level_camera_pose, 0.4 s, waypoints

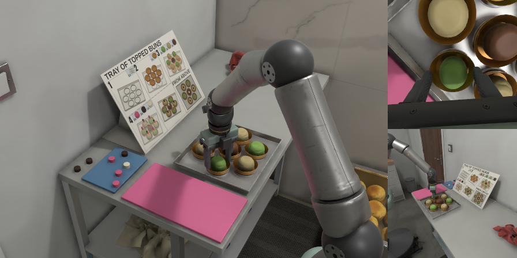R 77 823 957, 0 100 0, 86 0 51, 68. Base. Camera 863, 0 59 81, 100 0 0
R519706489500600500586500551068 B500500500

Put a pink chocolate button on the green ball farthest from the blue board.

R519705489500600500586500551074
